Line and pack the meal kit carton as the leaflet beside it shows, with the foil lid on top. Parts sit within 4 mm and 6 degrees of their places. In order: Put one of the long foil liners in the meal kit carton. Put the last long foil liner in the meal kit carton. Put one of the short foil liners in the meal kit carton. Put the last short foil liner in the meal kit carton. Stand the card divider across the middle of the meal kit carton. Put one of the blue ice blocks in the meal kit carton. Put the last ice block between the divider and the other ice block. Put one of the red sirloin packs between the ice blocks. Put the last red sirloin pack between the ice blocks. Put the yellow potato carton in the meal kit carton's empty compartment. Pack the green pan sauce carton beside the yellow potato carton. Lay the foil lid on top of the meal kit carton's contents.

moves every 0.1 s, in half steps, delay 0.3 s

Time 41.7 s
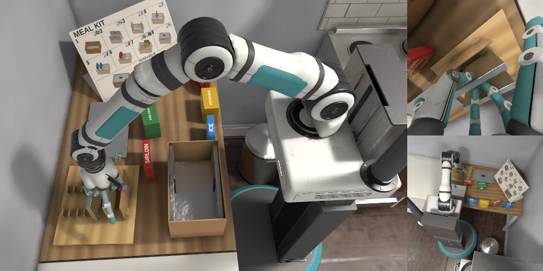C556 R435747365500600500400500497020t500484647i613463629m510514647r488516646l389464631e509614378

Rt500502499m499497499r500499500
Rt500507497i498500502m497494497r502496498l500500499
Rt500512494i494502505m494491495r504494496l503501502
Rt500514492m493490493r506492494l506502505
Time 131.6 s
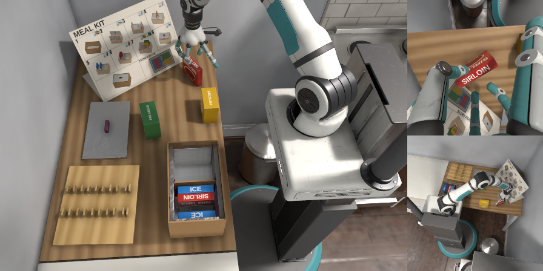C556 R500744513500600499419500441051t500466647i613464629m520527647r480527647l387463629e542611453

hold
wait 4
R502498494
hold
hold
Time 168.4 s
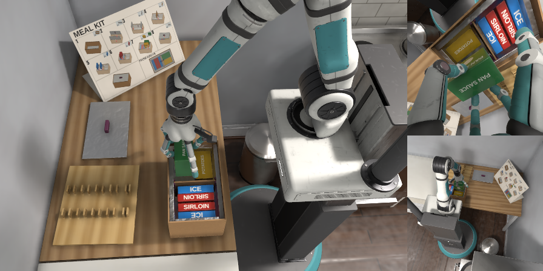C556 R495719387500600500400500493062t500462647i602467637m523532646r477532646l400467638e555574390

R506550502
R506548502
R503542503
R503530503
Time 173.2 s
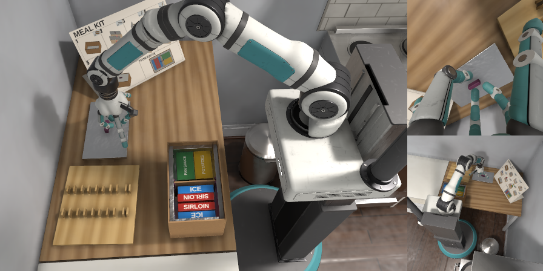C556 R432748432501600500400500493031t500478645i611464631m514520645r486520646l389464630e509617411

R482538511
R495522503i504499496
hold
hold
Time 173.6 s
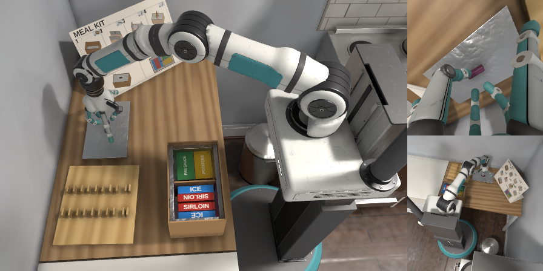C556 R419758441500600500400500493035t500474646i609464633m515521646r485521647l387463629e502639416

Ri503499498
hold
Ri503499497
hold
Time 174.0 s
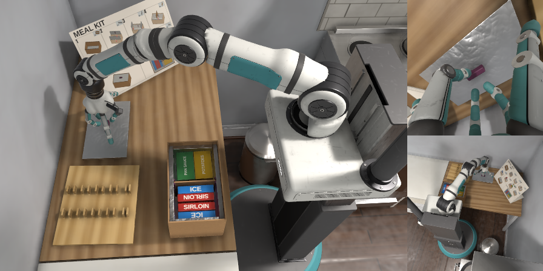C556 R419760441500600500400500493035t500474646i610464632m515521646r485521647l387463629e502642417

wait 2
R502498499
R503498497
hold
R502496499
hold
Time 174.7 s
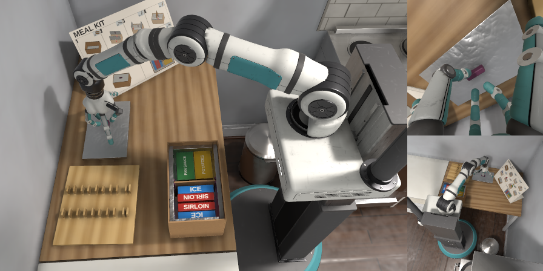C556 R419760441500600500400500493035t500474646i613463629m515521646r485521647l387463629e502642417

hold
R502512501t500501500m500499500r501499500
R500526500t500505500m498497500r503496500
R502532501m497496500
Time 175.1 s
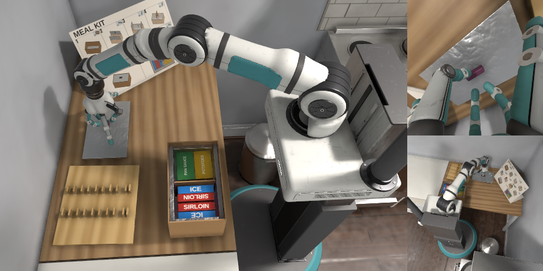C556 R419760441500600500400500493035t500474646i613463629m515521646r485521647l387463629e502642416

R502532499t500505500r503496500
R502524499500500500500t500505500m497496500r503496500
R502514499t500505500m497496500r503496500
R502504501t500505500m497496500r503496500
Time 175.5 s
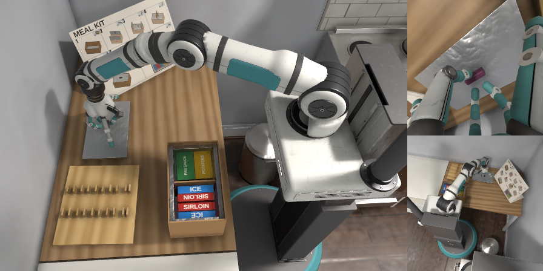C556 R419765441500600500400500493029t500478646i613463629m514519646r487518647l387463629e501646417

Rt500505500m497496500r503495500
Rt500505500m497496500r503495500
Rt500500499m497496500r500499500
Rt500503498m499498499r502497498
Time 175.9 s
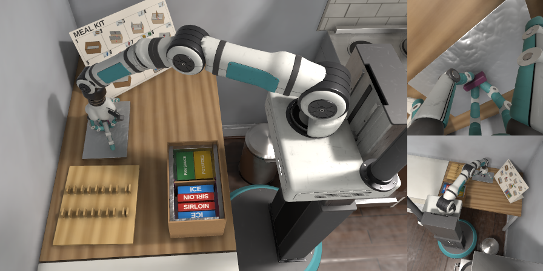C556 R419769441500600500400500493018t500484647i613463629m511515647r490514647l387463629e501650417

Rt500508495i497501503m497495496r504493495l504501503
Rt500513494i494502505m495493495r507491494l506502505
Rt500513493i494502505m495492494r506490494l506502505
Ri494502505l506502505
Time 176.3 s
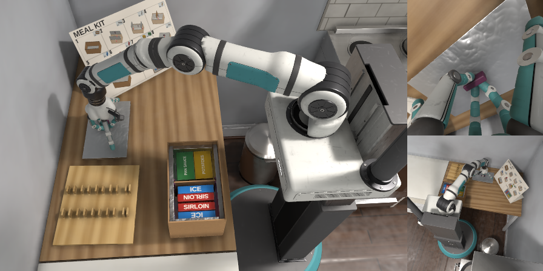C556 R419769441500600500400500493014t500484647i613463629m508512647r491512648l387463629e501650417

Ri494502505l506502505
Ri494502505l506502505
Ri494502504l506502504
Ri494502504l506502504
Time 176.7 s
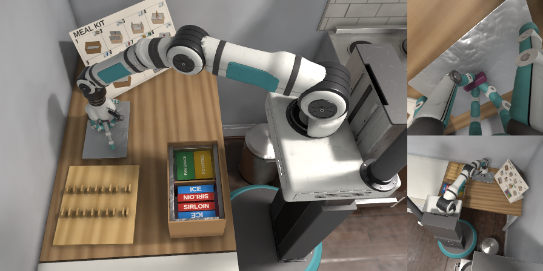C556 R419769441500600500400500493011t500487646i607465634m508512646r493511647l393465634e501650417

Ri495502503l507502504
Ri494502503m496492495l507502504
R502494499r504489494l507502504
R502470499i495502502l506502503
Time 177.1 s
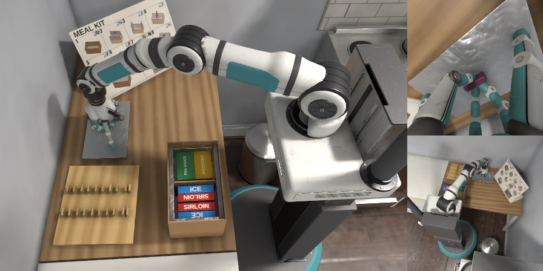C556 R419769441500600500400500493011t500487646i599468640m508512646r493511647l401468640e501650417

R502440499i495502502
R507412496
R516400488
R531400474i499500501m497491496
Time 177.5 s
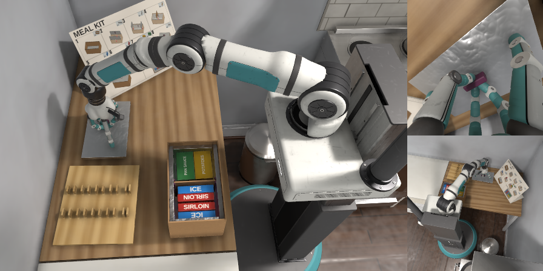C556 R419767441500600500400500493011t500486646i593470643m508512646r492511647l408470644e501647417

R548408460
R564424446
R578442436
R587458428
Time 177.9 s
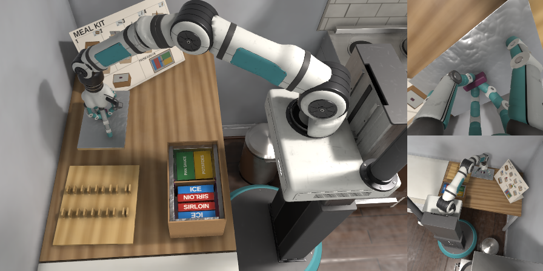C556 R422746438499600500400499493011t500486646i589471645m508512646r492511647l410471645e505628414

R592468425
R594472424
R592472425
R592472425
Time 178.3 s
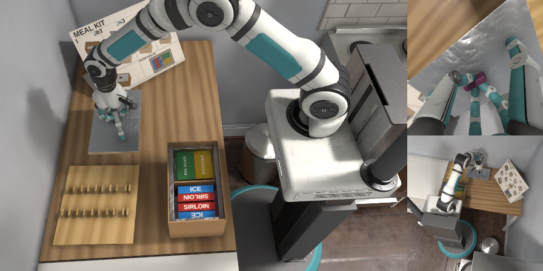C556 R438733424499600500400499493011t500486646i589471645m508511646r492511647l410471645e516605407

R592472423
R592472423
R592472425
R591472427m498491495r503489494
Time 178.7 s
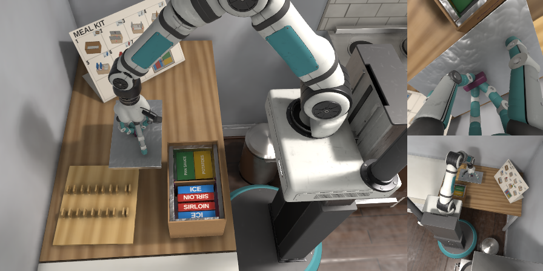C556 R456728410499600500400499493011t500486646i589471645m508511646r492511647l410471645e529590399

R592472425
R592474425
R589482429
R572508442
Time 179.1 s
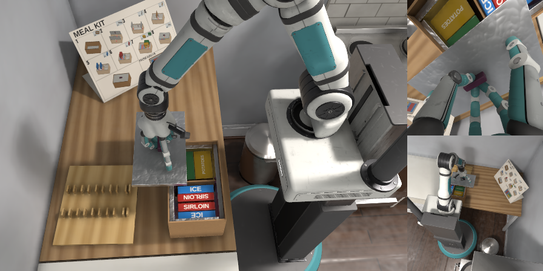C556 R479721391499600500400499493011t500486646i589471645m508511646r492511647l410471645e544579391

R550536459
R525546478
R508538494
R504520501
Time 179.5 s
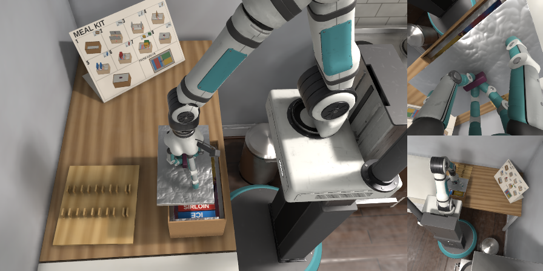C556 R498719375499600501400499493011t500486646i589471645m508511646r492511646l410471645e557574386

hold
hold
R501498502
hold
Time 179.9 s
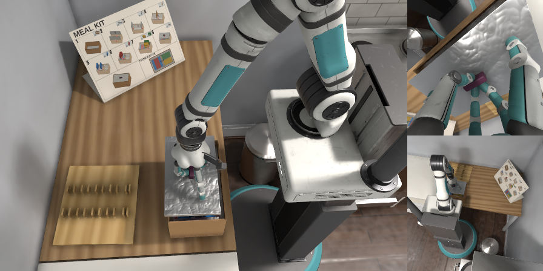C556 R501727372500600500400500493011t500486646i589471645m508511646r492511646l410471645e551576383

hold
hold
hold
Rm499491496r502489495
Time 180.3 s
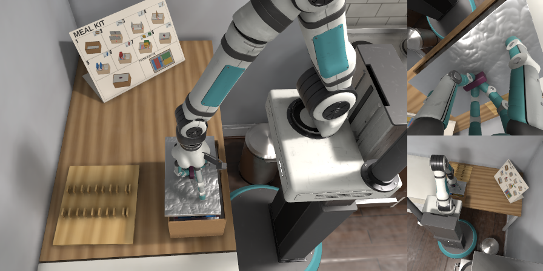C556 R501727372500600500400500493011t500486646i589471645m508511646r492511646l410471645e551576383

hold
R503500505
hold
R501498502
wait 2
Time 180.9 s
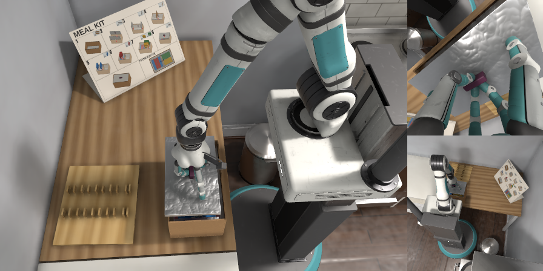C556 R502727372500600500400500493011t500486647i589471645m508511646r492511647l410471645e551576383

R512504502507498492500
R521510500511498485500
R515516498508498488500
R508520500504500495500
R504516501
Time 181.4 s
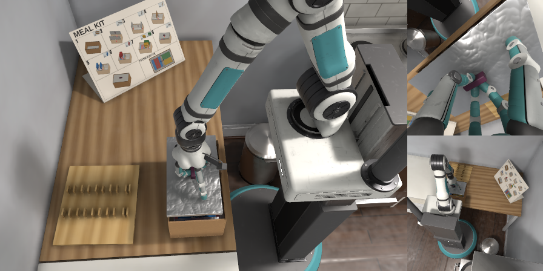C556 R503728372504600503400505493011t500486647i589471645m508511646r492511647l410471645e550576383

R500506500
R499500498
R499500498
R500506500497500503500
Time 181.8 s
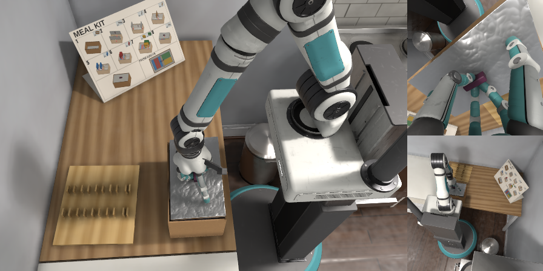C556 R505732372508599506401509493011t500486647i589471645m508511646r492511647l410471645e545579380

R503512505496500507500t499513493m500491496
R505514506496500507500
R506514506496500507500
R506514506496500505500
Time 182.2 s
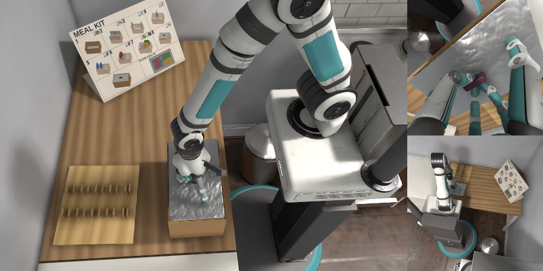C556 R504733371507600505401507493011t500486647i589471645m508511646r492511647l410471645e544580380

R503510503497500503500
R501504502
R503500503
hold
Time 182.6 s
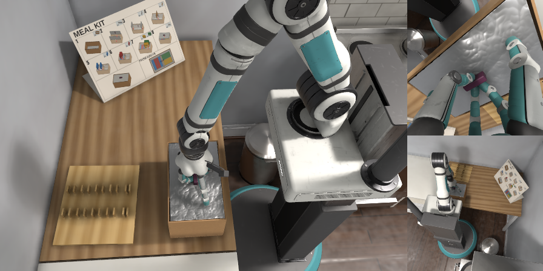C556 R504737372502600502400502493011t500486647i589471645m508511646r492511647l410471645e543580380

hold
Rt500510494m499494497r502492496
Rt500504498m500498499r500497499
Rt500499500m501500500r499500500
Rm501500500r499501500
Rt500499500m501501500
Rr499501500
Rt500497500m502503500r498502500
Rt500493499i508497496m504505500r495506499l492498496
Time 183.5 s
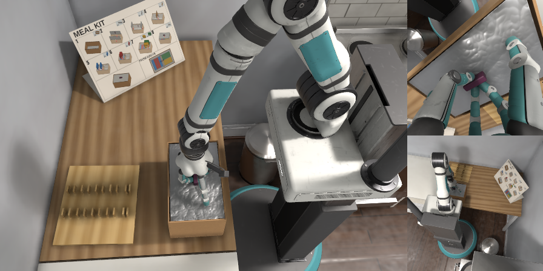C556 R504737372502600502400502493015t500484647i589471645m509512646r491512647l410471645e542581380

Rt500491499i515495491m506508500r494508499l487496492
Rt500491499i518494488m506509500r494509500l487496492
Rt500494500m504506500l487496491
Ri510497492l490497493
Ri506498495l492497494
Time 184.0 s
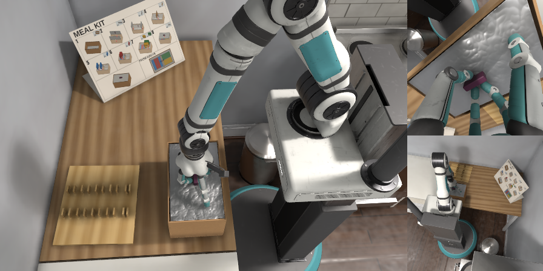C556 R505737372502600502400502493026t500478646i596469642m512517646r488517646l404469642e542581380

R501492502i504499496l495498495
R502480501
R504456501
R503434503l496499496
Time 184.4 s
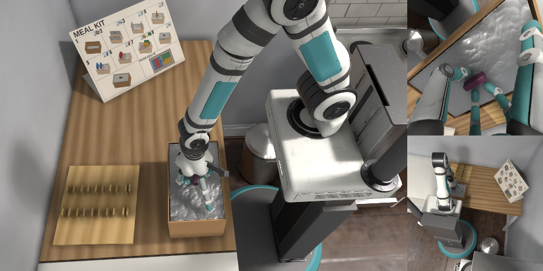C556 R505737372502600502400502493039t500472646i609464632m516522646r484523647l391465633e542581380

R501410502l496499496
R501396502
R501398502
R501412502
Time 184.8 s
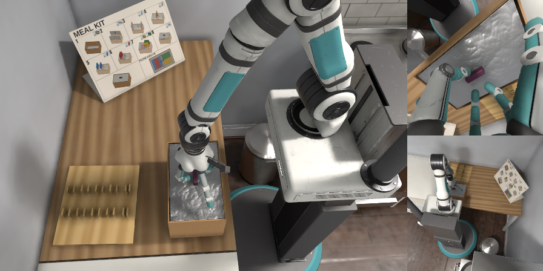C556 R505728371502600502400502493040t500472646i612464629m516523646r484523647l391465633e551576383

R501448502
R499484502
hold
hold
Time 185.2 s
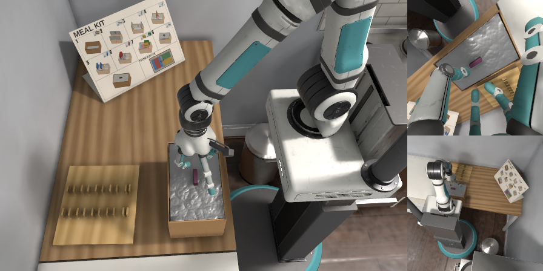C556 R505706371501600502400502493040t500472646i612464629m516523646r484523647l391465633e572570388

hold
hold
hold
hold
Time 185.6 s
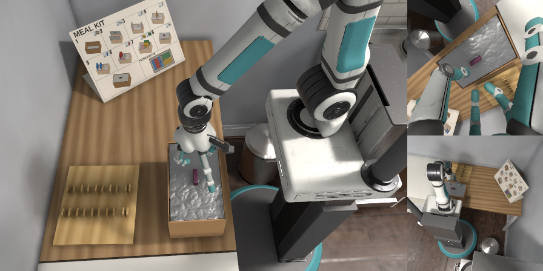C556 R504705371502600502400502493040t500472646i612464629m516523646r484523647l391465633e573570388

hold
hold
hold
hold
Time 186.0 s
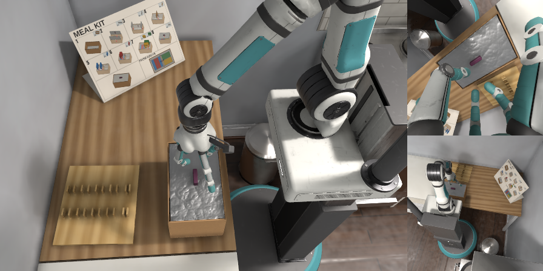C556 R505705371502600502400502493040t500472646i612464629m516523646r484523647l391465633e573570388

hold
hold
hold
hold
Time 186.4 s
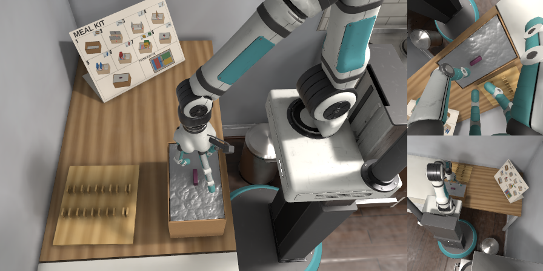C556 R505705371502600502400502493040t500472646i612464629m516523646r484523647l391465633e573570388

done
